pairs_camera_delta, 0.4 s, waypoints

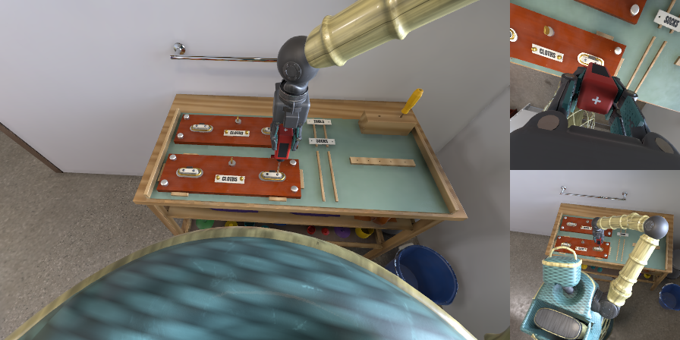R 83 -85 631, -2 57 82, 100 4 -1, 42. Base. Camera 699, 0 -57 -82

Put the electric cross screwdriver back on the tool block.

position x=+0 y=-1 z=-3 rotation rx=-0.1 ry=-0.2 rz=-1.0 grip=-10 | base forward=+0 left=+0 turn_left=+0.0
